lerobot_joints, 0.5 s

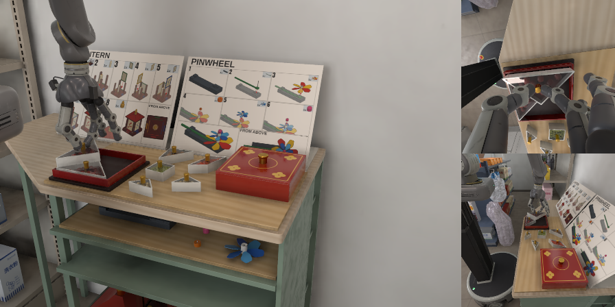R joints 12 34 13 126 -22 29 24, 463 6 91, -6 2 -100, 94 -32 -6, 9, tips 0 -18 176, 30 95 176, 0 14 178, -30 95 176. Torso joints 911. Camera -474 -620 480, 90 21 -37, 23 -97 0
{"j1.pos": 12.0, "j2.pos": 33.5, "j3.pos": 13.2, "j4.pos": 126.4, "j5.pos": -21.6, "j6.pos": 28.8, "j7.pos": 24.2, "grip.pos": 6, "thumb_x.pos": 0.0, "thumb_y.pos": -17.6, "thumb_z.pos": 175.6, "index_x.pos": 30.3, "index_y.pos": 94.8, "index_z.pos": 176.0, "middle_x.pos": 0.0, "middle_y.pos": 14.5, "middle_z.pos": 177.8, "ring_x.pos": -30.3, "ring_y.pos": 94.7, "ring_z.pos": 176.0, "t1.pos": 910.5}

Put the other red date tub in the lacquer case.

{"j1.pos": 10.6, "j2.pos": 36.2, "j3.pos": 11.8, "j4.pos": 126.2, "j5.pos": -21.7, "j6.pos": 25.7, "j7.pos": 26.0, "grip.pos": 0, "thumb_x.pos": 0.0, "thumb_y.pos": -9.9, "thumb_z.pos": 172.7, "index_x.pos": 30.3, "index_y.pos": 94.9, "index_z.pos": 175.9, "middle_x.pos": 0.0, "middle_y.pos": 3.8, "middle_z.pos": 173.7, "ring_x.pos": -30.3, "ring_y.pos": 94.9, "ring_z.pos": 175.9, "t1.pos": 910.6}
